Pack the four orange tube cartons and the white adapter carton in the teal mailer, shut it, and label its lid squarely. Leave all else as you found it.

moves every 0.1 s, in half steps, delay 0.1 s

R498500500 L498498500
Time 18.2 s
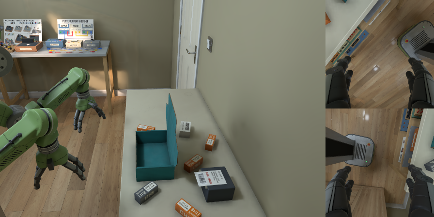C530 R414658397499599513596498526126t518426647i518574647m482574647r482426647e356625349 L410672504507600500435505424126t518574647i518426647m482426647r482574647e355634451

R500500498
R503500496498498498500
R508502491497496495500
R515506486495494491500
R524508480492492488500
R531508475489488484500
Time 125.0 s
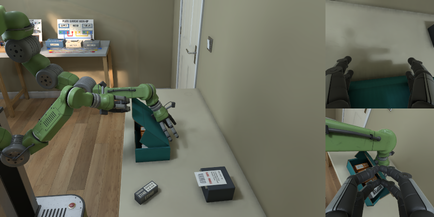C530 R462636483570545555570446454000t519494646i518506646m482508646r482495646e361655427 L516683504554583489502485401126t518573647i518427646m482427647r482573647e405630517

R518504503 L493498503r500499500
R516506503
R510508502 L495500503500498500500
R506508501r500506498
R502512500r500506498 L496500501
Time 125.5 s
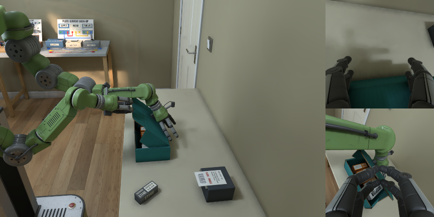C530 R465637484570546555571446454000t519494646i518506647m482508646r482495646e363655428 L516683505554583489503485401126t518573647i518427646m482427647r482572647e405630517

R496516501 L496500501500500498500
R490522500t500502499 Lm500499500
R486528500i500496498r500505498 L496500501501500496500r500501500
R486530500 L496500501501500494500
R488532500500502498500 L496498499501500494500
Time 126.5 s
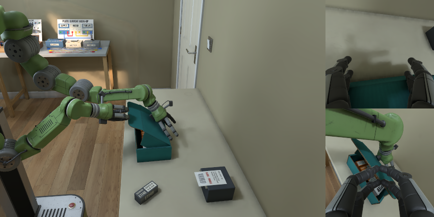C530 R460648483573543553568444452000t519493646i518506646m482510646r482495645e352658424 L516681505561579491503486401126t518573647i518427646m482426647r482570648e401634517

R510552504 L494506499501502494500r500504498
R511548504 L492506499501502494500m500501500r500506497
R511542504r500507498 L492504499501502494500
R513536504500498500500 L492504499501504494500r500506497
R517532505500498502500m500494499 L492504499501504494500r500507497
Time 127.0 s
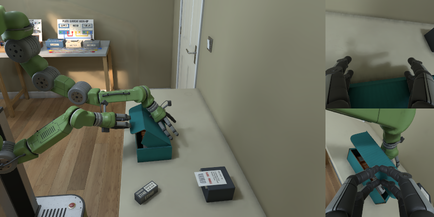C530 R462659483573544553568444453000t519493646i518506646m482509646r482495646e350660423 L516681505565575491502486401126t518573647i518427646m482427647r482570647e399637517

R522530504499496504500r500507498 L492504499501502494500
R522526504501496504500 L492504499501502494500r500507498
R522524504501494504500r500505497 L492504499501502492500
R520520503499494506500m500496498r500505497 L492504499501502492500r500506498
R520516501499492508500 L492504497501502494500
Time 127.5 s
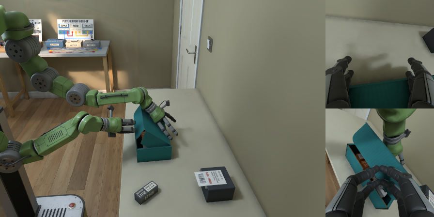C530 R468666484568547556572447456000t519493646i518506646m482507646r482495647e356660425 L516681505570571491501487401126t518573647i518427646m482428647r482573647e396640517

R518514501499492508500 L494504497501502494500
R516510501499494506500m500497499 L494504499501502494500
R514508500499494504500 L492504499501502492500
R512506500499494504500r500505498 L492504499501502492500
R510504502501494506500m500498499 L494504497501502494500
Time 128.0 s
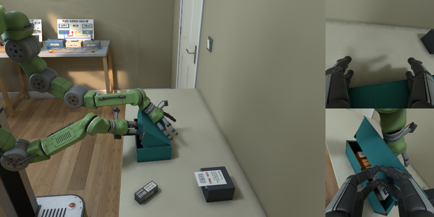C530 R472669484563551559577451460000t519493646i518506646m482507645r482495646e361660426 L516680505573567492500487401126t518573647i518427646m482427647r482574647e394642517

R506502501 L494504499501500496500m500499500
R504500501500498502500
R502500500
Ri500497499r500504498 L494506497502502498500r500503498
hold
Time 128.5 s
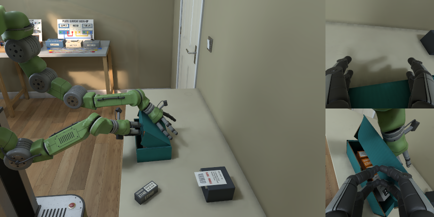C530 R473669484560553560579453462000t519493646i518506646m482507645r482494647e364659427 L516680505575566492500488401126t518573647i518427646m482426646r482575646e393642517

Lm500501500r500502499
R502502500500498500500i500497498 L494506501501500494500
R506506501500494502500m500499499 L495504503502498490500r500502499
R508508499499492504500 L497504506502496486500
R506508499499492504500t500502499 L497504504503496482500r500501500
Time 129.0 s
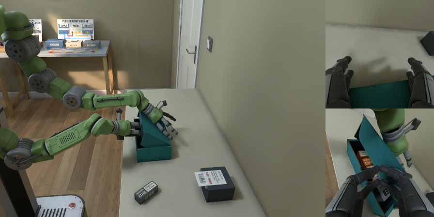C530 R473670484557554562581453465000t519493646i518506646m482506645r482494646e366659427 L516679505578563493501488401126t518573647i518427646m482427647r482575645e391644517

R504506501r500504498 L497504504503498482500
R502502502 L496504501503498482500r500499500
R500502502 L494506501503498480500r500499500
R496500501t500502498 L492506501504500478500r500498501
R496496501 L492506501504500478500
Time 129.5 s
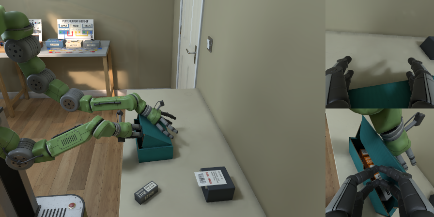C530 R473673484556555563583455466000t519492646i518504645m482507645r482494646e366659427 L517678506585553495501491400126t518573647i518427646m482427647r482574646e387647517

R496494501 L490506500502500478500
R496494501 L490508500502500478500
R494494501 L490508500502500478500
R494494501r500504498 L490508500504500478500
R492494501t500502499i500499500m500501500r500504498 L492508501503500480500
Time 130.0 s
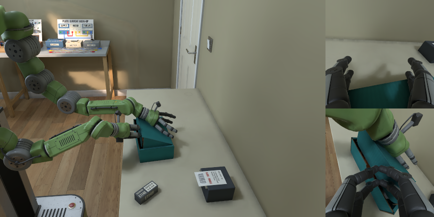C530 R471673484556555563583455466000t519492645i518505645m482505645r482493646e364659427 L516677506591541497500493400126t518573647i518427646m482427647r482573647e383651517

R488492500 L492506501501500480500
R484490497 L492506501501500482500
R477488492500498500500t500502499i500498499 L494506501503500484500
R472484485 L494506501
R469480478
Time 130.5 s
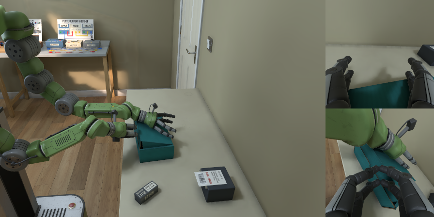C530 R466670482555554563583454467000t519492645i518506646m482508645r482494646e360659425 L516677506595532497499494400126t518573647i518427646m482427647r482573647e380653517

R472480475t500497501i500503501m500502501r500498501
R475476467499496504500
R478472460499492508500m500501501 Lr500500499
R484464451498490510500t500500501i500500501m500499501r500500501 L496506501501500496500
R487462443498486514500i500499500r500501500
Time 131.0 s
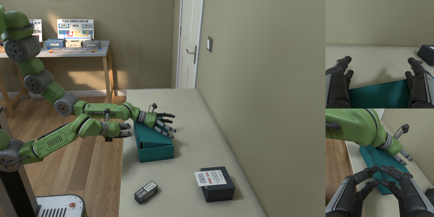C530 R460663472550557565586458471003t519490646i518508647m482510646r482493647e358658424 L516677506595531497499494400126t518573647i518427646m482427646r482572647e380653517

R490468452498488512500t500502500i500498500m500497500
Rt500503500i500498500m500496500
Rt500504500i500498500r500502500 Lr500502500
Rt500502500i500500499m500499500r500500499
R498498500t500512494i500481490m500481490r500519490
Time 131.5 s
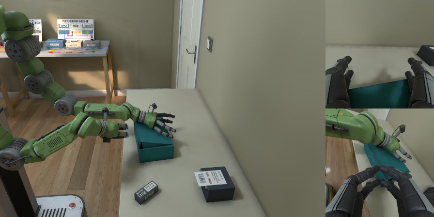C530 R459660466544560567589462476000t519493647i518507647m482507647r482493647e362656423 L516677506595531497499494400126t518573647i518427646m482427646r482573647e379653517

R512502492498502498500t500509494i500483491m500484491r500517491 L484496501501492504500
R536510480493506493500t500500498i500496497m500496496r500505497 L459478501503480519500
R561516466488510486500t500490500i500510500m500509499r500491500 L441460498501476529500
R577520452485516481500t500488501i500515502m500513501r500486501 L432452494498482534500
R585524443486520475500i500513502e516500499 L431454488496492536500e495492491
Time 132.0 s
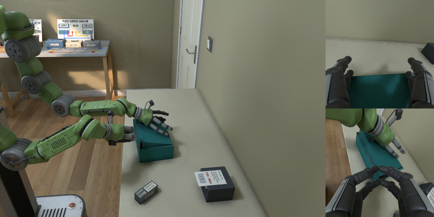C530 R471663459553560560584453473010t519486646i518512646m482512645r482488646e367656423 L505671505587548509513495401126t518573647i518427646m482427646r482574646e375653515

R588524438487522469500m500507501 L432462484496496538500r500499500
R586524434485522467500t500499500 L434470485496496538500
R587524430486522465500 L436476485498494538500
R585526427484522463500 L440488486500494536500
R584526427480522464500t500501500i500499500m500499500r500501500 L443498488501494533500
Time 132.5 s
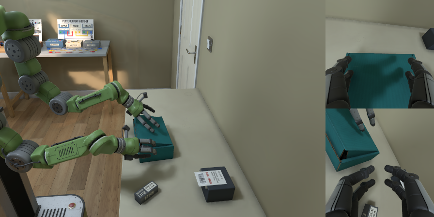C530 R493669444575549544564431467022t519481646i518519647m482519646r482481647e371657422 L489666502569572511519497402126t518573647i518427646m482427646r482572647e376650513

R582524425471520467500 L453506492500496526500
R582522427461516469500 L466510494499498516500
R583524431454510474500 L478516496501498508500
R584524437449508479500 L488522498
R577522450454506486500 L492526499
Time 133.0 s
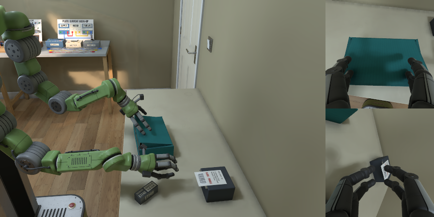C530 R516675425591536521539409486020t519482646i518518647m482518646r482482647e380657420 L480669500557581513522500402126t518573647i518427646m482427646r482573647e376648511

R568520473467504492500 L494526499r500501500
R547514488483502495500 L494522501
R521506497 L496520501
R502502500 L496516501
L496512499
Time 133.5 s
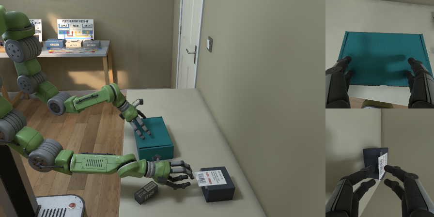C530 R529679419593534512534406504020t519482646i518518647m482518646r482482647e393653419 L479675500556582513522500402126t518573647i518427646m482427646r482573646e373650512

L498510500
L498508502
L498504502m500501501
hold
L498492502r500499500
L498474502
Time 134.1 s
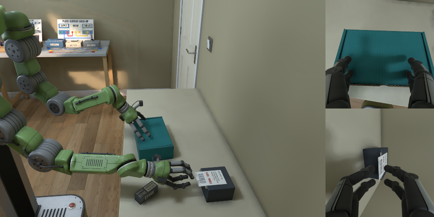C530 R529679419593534512534406504020t519482646i518518647m482518646r482482647e393653419 L479677500556582513522500402126t518573647i518427646m482427647r482574646e373650512

L500458502
L500456500
L497462508m500500499
L492468523
L488474545
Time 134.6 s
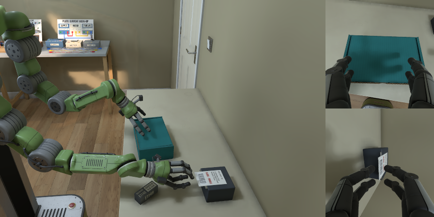C530 R529679419593534512534406504020t519482646i518518647m482518646r482482647e393653419 L478668501556582513522500402126t518573647i518427646m482428647r482573646e374647512

L485476564m500499500
L486482560
L492490533
L496498510500500500500
hold
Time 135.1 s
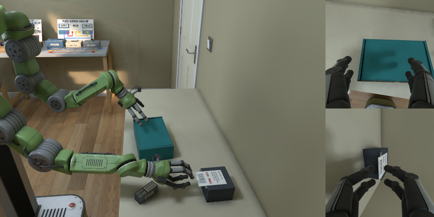C530 R529679420593534512534406504020t519482646i518518647m482518646r482482647e393653419 L476664512556582512522500402126t518573647i518427646m482427647r482573646e373648516

hold
hold
hold
R498496502
hold
